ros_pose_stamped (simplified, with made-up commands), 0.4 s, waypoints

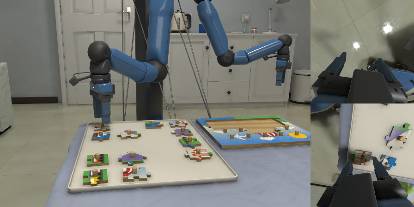R 45 -554 47, 0 0 -100, 90 -44 0, 62. L 473 428 72, 0 0 -100, 0 -100 0, 94. Base. Camera 698 -1242 322, -52 82 -24, 85 53 0
right_pose: {position: {x: 0.0446, y: -0.5542, z: 0.0471}, orientation: {x: -0.849, y: -0.528, z: 0.001, w: 0.001}}
right_gripper: {position: 0.0618}
left_pose: {position: {x: 0.4730, y: 0.4275, z: 0.0724}, orientation: {x: -1.000, y: 0.000, z: 0.000, w: 0.000}}
left_gripper: {position: 0.0940}
base: {forward: 0.0000, left: 0.0000, turn_left: 0.000}

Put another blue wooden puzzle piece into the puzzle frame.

right_pose: {position: {x: 0.0435, y: -0.5540, z: 0.0261}, orientation: {x: -0.849, y: -0.528, z: 0.001, w: 0.000}}
right_gripper: {position: 0.0121}
left_pose: {position: {x: 0.4732, y: 0.4271, z: 0.0732}, orientation: {x: -1.000, y: 0.000, z: 0.000, w: 0.001}}
base: {forward: -0.0008, left: -0.0006, turn_left: 0.000}
